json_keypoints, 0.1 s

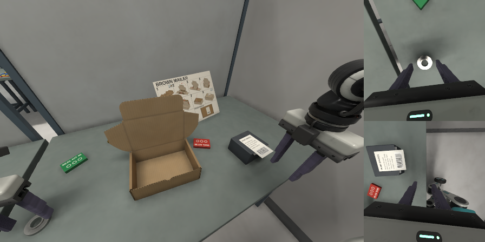R 268 -379 951, 0 0 -100, -100 0 0, 50. L 390 366 842, 0 0 -100, 4 -100 0, 78. Base. Camera 154 -25 1276, 77 -23 -59, -28 -96 0
{"right": {"points": [267.9, -378.7, 1071.0, 303.0, -378.8, 951.1, 232.9, -378.8, 951.0]}, "left": {"points": [390.5, 366.0, 961.9, 391.9, 316.9, 842.0, 388.4, 414.6, 841.8]}, "base": [0.0, 0.0, 0.000]}

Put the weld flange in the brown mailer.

{"right": {"points": [268.0, -378.7, 1070.9, 303.0, -378.8, 950.9, 233.0, -378.7, 950.9]}, "left": {"points": [387.2, 365.8, 945.9, 388.8, 316.8, 825.9, 385.2, 414.5, 825.8]}, "base": [0.1, 0.1, 0.000]}
